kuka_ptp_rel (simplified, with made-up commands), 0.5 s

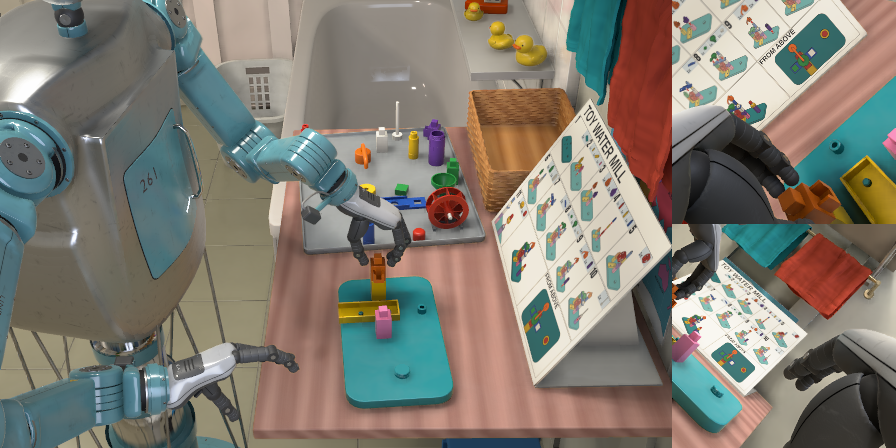R joints 46 74 -118 131 -79 -59 124, 310 -205 99, 60 30 -74, 66 34 67, 96, tips 15 -12 123, 21 106 124, 4 106 125. L joints 26 13 -44 116 -6 -102 54, 436 99 102, 0 0 -100, -98 -21 0, 29, tips 15 -24 124, 21 -68 125, 4 -69 125. Torso joints 396. Base. Camera 578 -925 930, -16 79 -59, 98 18 -4

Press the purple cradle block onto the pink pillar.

L: PTP_REL {A1 0.10, A2 8.06, A3 12.97, A4 6.86, A5 5.44, A6 -7.59, A7 -0.34}
L: GRIP(33.4)
L: SET_thumb({thumb_x 0.9, thumb_y -0.8, thumb_z 1.0})
